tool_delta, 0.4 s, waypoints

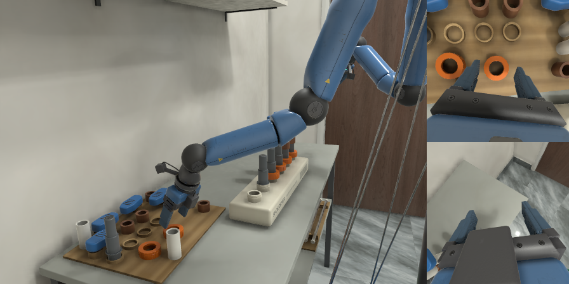R 535 172 1595, -23 71 67, 94 0 33, 94. L -138 472 905, -36 89 28, 60 -1 80, 70. Base. Camera 542, -1 27 96, 100 5 0

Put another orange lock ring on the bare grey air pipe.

R500500500 L480500537501500500500 B500500500
